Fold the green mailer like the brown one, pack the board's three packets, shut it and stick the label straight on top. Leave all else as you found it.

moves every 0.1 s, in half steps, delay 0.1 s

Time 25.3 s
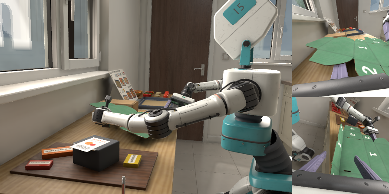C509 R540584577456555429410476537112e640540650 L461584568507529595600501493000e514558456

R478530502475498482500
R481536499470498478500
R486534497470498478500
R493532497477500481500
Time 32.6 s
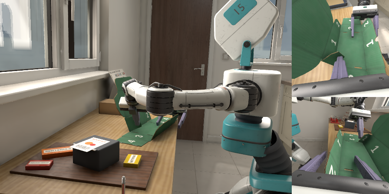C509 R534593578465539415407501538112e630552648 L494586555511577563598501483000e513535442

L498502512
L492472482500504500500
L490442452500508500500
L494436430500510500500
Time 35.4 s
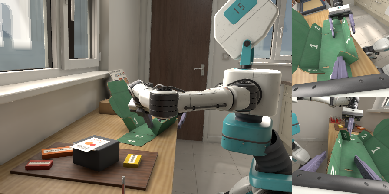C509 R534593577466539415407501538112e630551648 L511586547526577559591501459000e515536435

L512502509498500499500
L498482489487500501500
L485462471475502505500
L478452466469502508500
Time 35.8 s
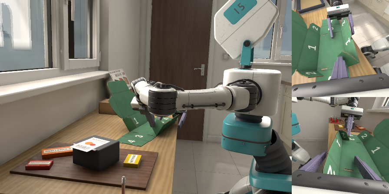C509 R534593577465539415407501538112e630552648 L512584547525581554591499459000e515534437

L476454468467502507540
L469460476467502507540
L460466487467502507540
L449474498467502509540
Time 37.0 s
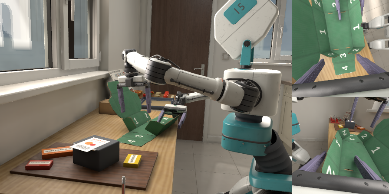C509 R534593577465539415407501538112e630552648 L492568542513599504591490459128e512514472

L500524511
L503540516
L504540512497500497500
L507528503498500495500
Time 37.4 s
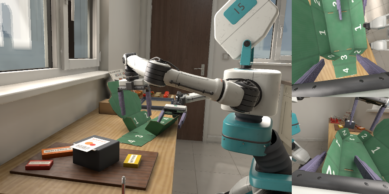C509 R534593578465539415407501538112e630552648 L492573544513599504591490459128e511516473

L517514494e500500483
L526504486e500492470
L532504484
L531506486
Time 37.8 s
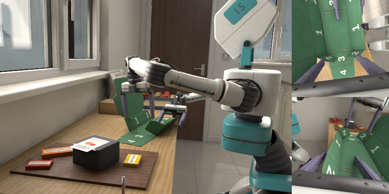C509 R534593577465539415407501538112e630552648 L497575543514599503591489459128e511516471

L530510488
L528512489500500500500
L517514494504500508500
L504516500506500513500
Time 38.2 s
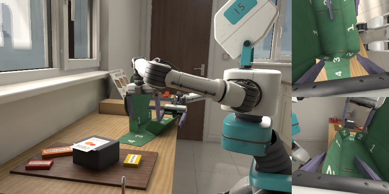C509 R534593578465539415407501538112e630552648 L503577540512599504591491460128e511516465

L490510505505500510500
L479502509502500505500
L474500512501500503500
L474502512501500503500
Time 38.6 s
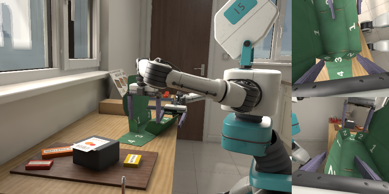C509 R534593577465539415407501538112e630552648 L501577541504600508591499459128e511516462

L482508508
L492512504
hold
L497512501498500499460
L497512501498500499460
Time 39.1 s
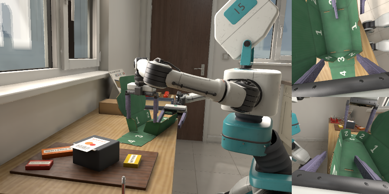C509 R534593577465539415407501538112e630552648 L499577542503600508591501460128e511516463

L499512502498500499460
hold
hold
L497510503500500500460
L497506503500500500466
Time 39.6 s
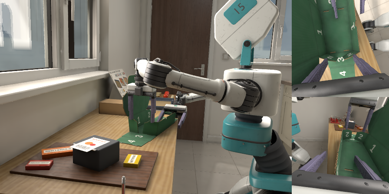C509 R534593578465539415407501538112e630552648 L499578542503600508591500460090e511517463

hold
hold
hold
hold
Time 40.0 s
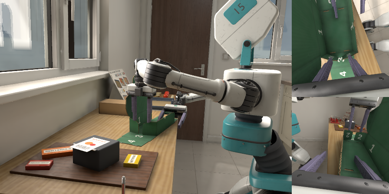C509 R534593578465539415407501538112e630552648 L499578542503600508591500460057e511517463

hold
L497504501500500500505
L499508504
L501512509500500500496
L505518517
R508534501 L508522524
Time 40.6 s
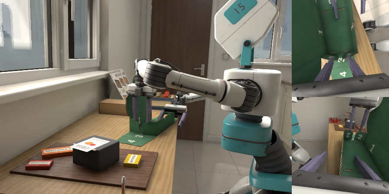C509 R534593577466539415407501538112e630552648 L499578543502600508592501460058e511517463

L511530528
L509532527499502497500
L505530517
hold
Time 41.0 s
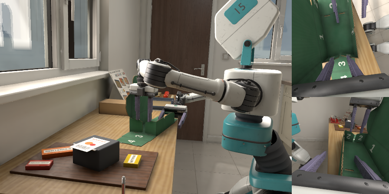C509 R534593577466539415407501538112e630552648 L501579548502600509591502459051e511517468

hold
hold
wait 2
R512510515518504485516 L498524499
R515486529533506487500
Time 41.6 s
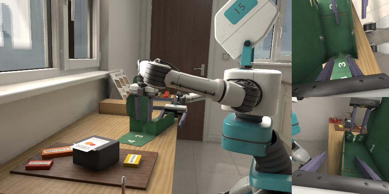C509 R534593577466539415407501538112e630552648 L501579548502600509591502459051e511517468

R511468540537506492500
R505460551539506499500
R503466556538506501500
R499468559537504503500
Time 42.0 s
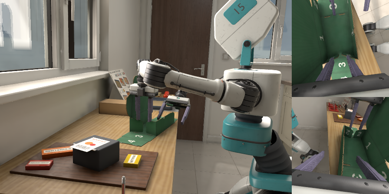C509 R537588586463561430409493542128e635540650 L501579548503600509591501459050e511517468

R495476560537504503500
R488480562537506503500
R481484561537506503500
R473488560533504504500e486470497
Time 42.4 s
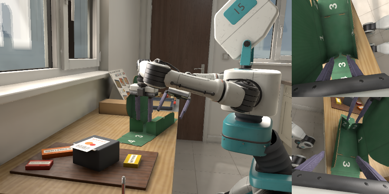C509 R536581599458577451412479542128e637532651 L501579548503600509591501459050e511517468

R446496554521502501500 Le499504502
R424502544
R444506524
hold
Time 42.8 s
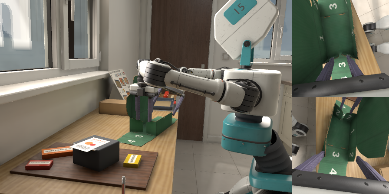C509 R526579610457583464412471539128e628527649 L501579548503600509591502459051e511516468

L499524497
hold
hold
hold
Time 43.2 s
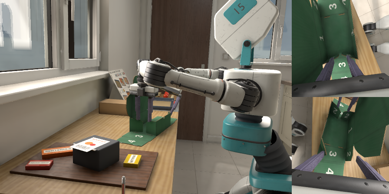C509 R524580611457583465413471539128e626527649 L501579548503600509591501459051e511516468

R496504500
R495506502
hold
hold
hold
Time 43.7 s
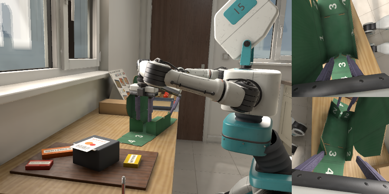C509 R523580611457583464413471539128e626527649 L501579548503600509591502459051e511516468

R498516499499500491500
R499528497496500482500
R503532493493500474500
R506530483491500471500
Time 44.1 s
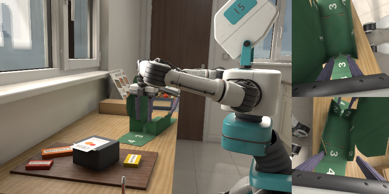C509 R524583611464586463410480539128e623528648 L501579548503600509591501459051e511516468

R508518473496500482500
R508508467
R505502476
hold
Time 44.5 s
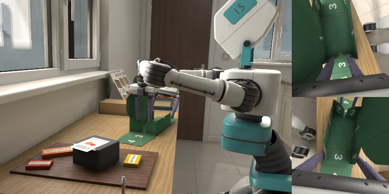C509 R526586605474588460409491540128e617528646 L501579548503600509591501459050e511516468

R497502497498500499500
R498502499498500499490
R498502499500500500490
R498502499500498500490
R497502501500498500490
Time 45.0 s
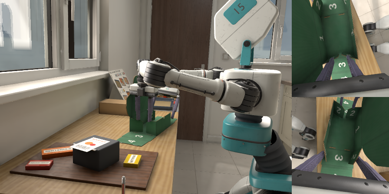C509 R526586605474588460409491540119e617528646 L501579548503600509591501459050e511516468

R498502499500500500490
R498502499500500500490
hold
R497502501498500499490
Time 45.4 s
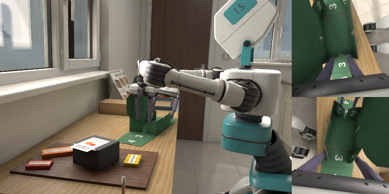C509 R526586605474588460409491540111e617528646 L501579548503600509591501459050e511516468

R497502501498500499490
R497500501500500500490
R497502501500500500490
R497502501500500500490
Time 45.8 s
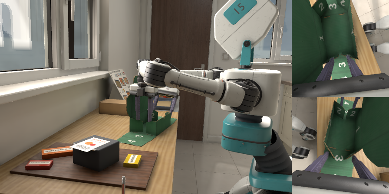C509 R526586605474588460409491540093e617528646 L501579548503600509591501459050e511516468

R497502501500500500490
R497502501500500500490
R498502499500500500460
R498502499500500500466
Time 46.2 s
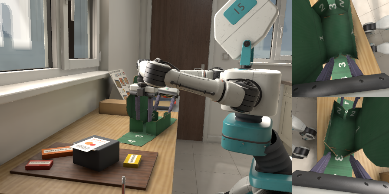C509 R526586605474588460409491540074e617528646 L501579548503600509591501459050e511516468

hold
hold
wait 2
R488500481
R479498460
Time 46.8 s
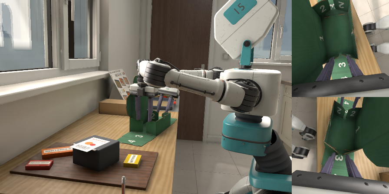C509 R526586605474588460409491540040e617528646 L501579548503600509591501459050e511516468

R472498443
R469500433
R469502429
R469502433500500500540
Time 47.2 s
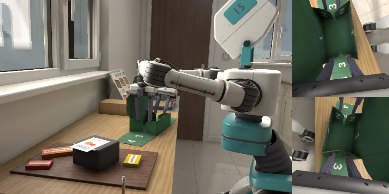C509 R521586594474588460409491540040e610527644 L501579548503600509591501459051e511516468

R481502459500500500540
R492502488498500499540
R497502501498500499540
R497504503500502500540
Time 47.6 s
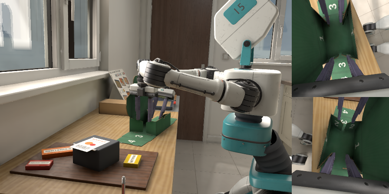C509 R517586585474588460409491540047e604526640 L501579548503600509591501459051e511516468

R499502504500502500528
R499502504
hold
hold
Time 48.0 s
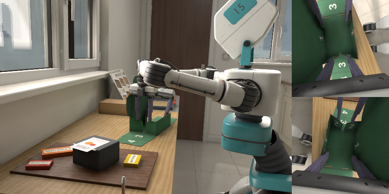C509 R517585585474588460409491540096e604526640 L501579548503600509591501459051e511516468

hold
R518478539502496501490
R533456578504490501490 L500524496
R540454594508474501460
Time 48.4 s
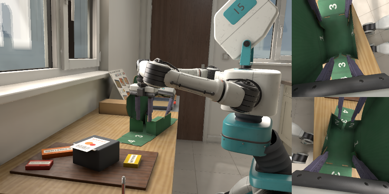C509 R520582591474588461408490538095e606526641 L501579548503600509591501459051e511516468

R538468589515456501460
R532480580518446503460e506484500
R529490571520444503460
R527500565522444504473
